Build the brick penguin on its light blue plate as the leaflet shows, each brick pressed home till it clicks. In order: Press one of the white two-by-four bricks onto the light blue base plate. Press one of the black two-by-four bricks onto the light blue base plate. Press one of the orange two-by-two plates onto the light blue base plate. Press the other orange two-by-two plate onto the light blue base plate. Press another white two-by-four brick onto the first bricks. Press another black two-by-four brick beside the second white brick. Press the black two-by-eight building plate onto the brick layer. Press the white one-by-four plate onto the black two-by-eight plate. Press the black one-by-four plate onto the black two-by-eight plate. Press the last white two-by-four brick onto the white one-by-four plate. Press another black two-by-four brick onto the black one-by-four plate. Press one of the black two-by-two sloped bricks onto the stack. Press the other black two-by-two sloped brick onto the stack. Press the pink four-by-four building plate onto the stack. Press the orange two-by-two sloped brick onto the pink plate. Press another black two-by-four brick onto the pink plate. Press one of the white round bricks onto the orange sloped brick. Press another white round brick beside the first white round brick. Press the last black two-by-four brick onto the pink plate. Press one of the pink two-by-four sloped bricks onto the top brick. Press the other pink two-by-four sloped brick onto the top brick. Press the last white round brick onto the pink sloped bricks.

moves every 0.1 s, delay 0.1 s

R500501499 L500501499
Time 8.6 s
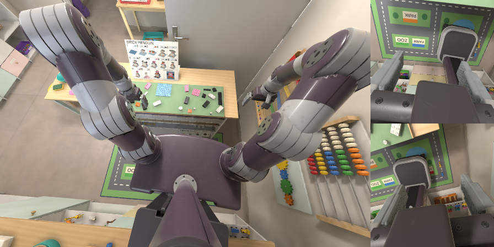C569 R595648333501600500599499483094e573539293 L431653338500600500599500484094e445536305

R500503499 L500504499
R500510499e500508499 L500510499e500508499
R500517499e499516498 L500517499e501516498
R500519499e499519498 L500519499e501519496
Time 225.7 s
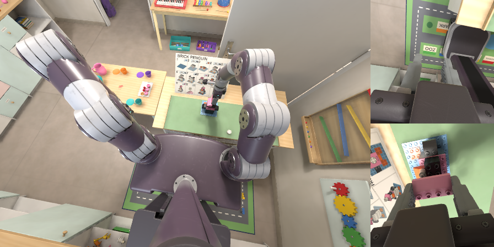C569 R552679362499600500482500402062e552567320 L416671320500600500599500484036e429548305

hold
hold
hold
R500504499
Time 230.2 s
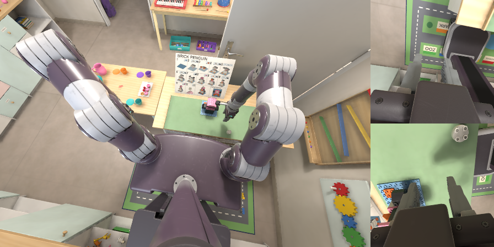C569 R572695331499600500487500401049e570572314 L416671320500600500599500484036e429548305

R524526462500498499500e527519491
R518519472e523514495
R512513482e516509498
R506507491e507504499
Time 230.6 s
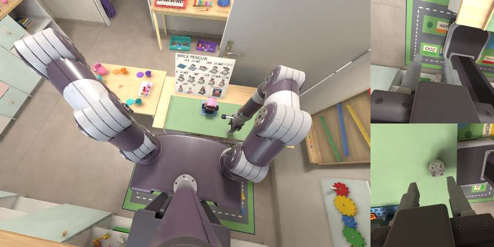C569 R581704317500600500490500401049e579578312 L416671320500600500599500484036e428547306

Re503501500
R500501499500500500500
hold
R500501499
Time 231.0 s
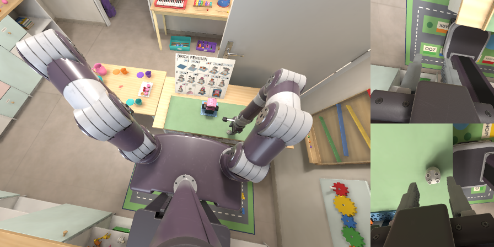C569 R582705316500600500490500401049e580579311 L416672320500600500599500484036e428548306

hold
R500502499 Le505500495
R500509499
R500517498
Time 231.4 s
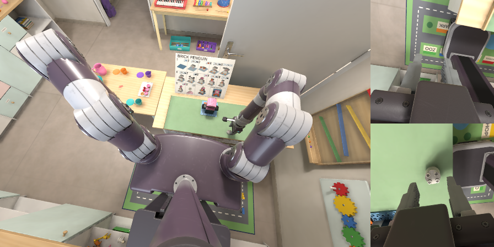C569 R582705316500600500490500401049e580579311 L416670320500600500599500484036e429547305

R500522499
R500523499
R500518500
R500511499
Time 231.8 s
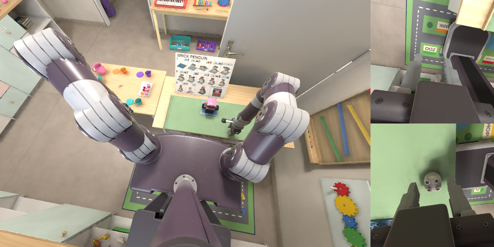C569 R582714315500600500490500401049e581587313 L416670320500600500599500484036e429547305

R500505499
hold
hold
R500501499500500500460
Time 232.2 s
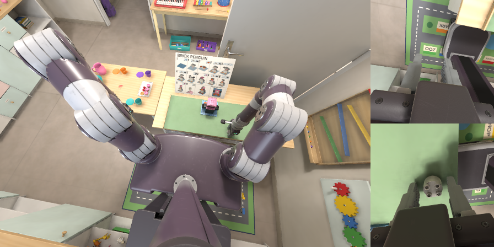C569 R582715315500600500490500401049e581588314 L416670320500600500599500484036e429547305

R500501499500500500460
R500501499500500500461
hold
hold
hold
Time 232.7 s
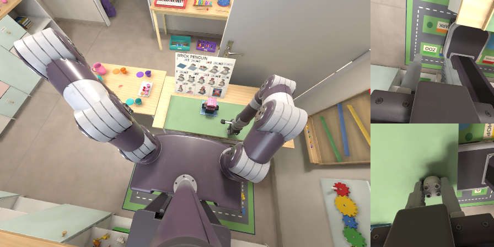C569 R582715315500600500490500401030e581588314 L416670320500600500599500484036e429547305

R499490501
R497479504
R490466513500501500500e486465502 Le501499498
R483458524500502500500
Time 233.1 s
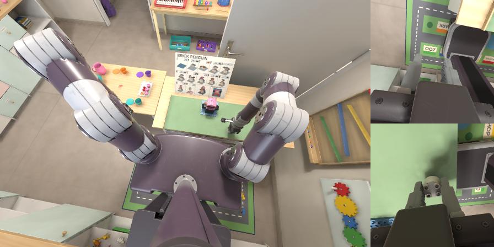C569 R580707318500600500489500401030e578580314 L416670320500600500599500484036e429547305

R476456534500502500500
R471460539500502501500
R469460543499502500500
R468462544500502501500
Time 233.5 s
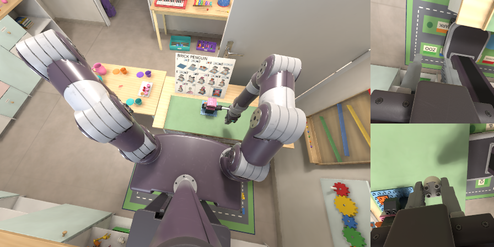C569 R568687336501600500486500401030e565565315 L416671320500600500599500484036e429547305

R467468546500502501500
R466476547500502501500
R467485546500502501500
R470492541
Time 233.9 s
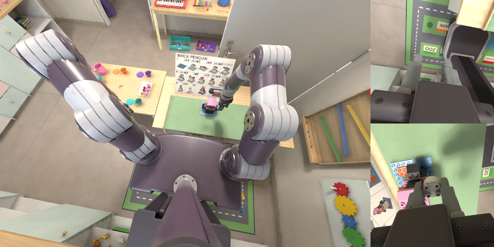C569 R556678353501600499483500401030e554562317 L416671320500600500599500484036e430547305

R478498530501501501500
R486501519
R494502509
hold
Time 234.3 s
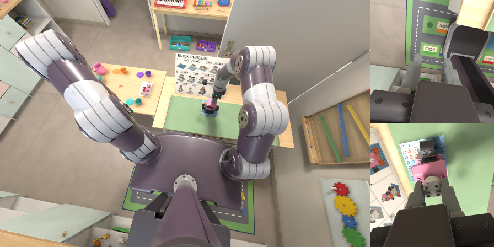C569 R549678362500600500482500402030e550565320 L416671320500600500599500484036e430547304

hold
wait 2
R500504498
R499507498
R499509498
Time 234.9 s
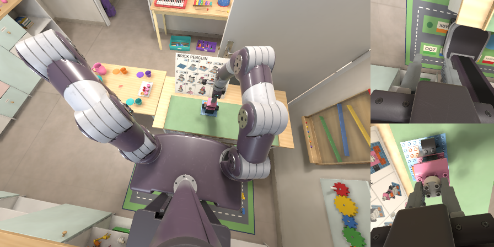C569 R549679362500600500482500402030e550566320 L416671320500600500599500484036e429547305

R499509498
R500506498
R502503497
R502502498
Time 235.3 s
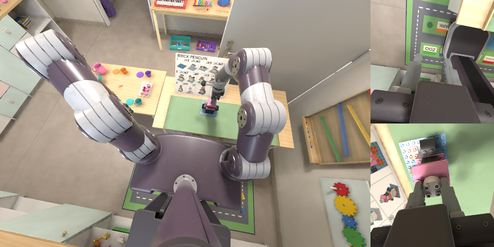C569 R549681362500600501483501402030e549567321 L416671320500600500599500484036e429547305

R503502499
R502502500
R501502500
R500502499
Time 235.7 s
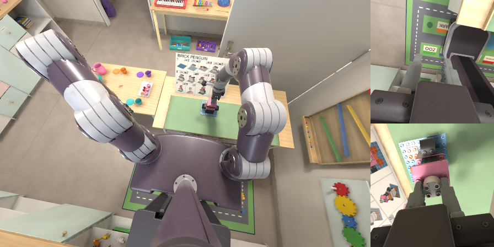C569 R549681362500600500483500402030e550568321 L416671320500600500599500484036e430547305

R500502498
R501505497
R501508497499500500500
R501512497
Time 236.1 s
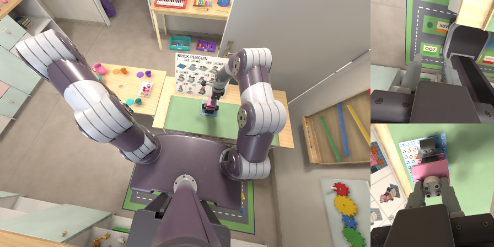C569 R549681362500600500483500402030e550568321 L416671320500600500599500484036e430547305

R501513496
hold
hold
R501508497
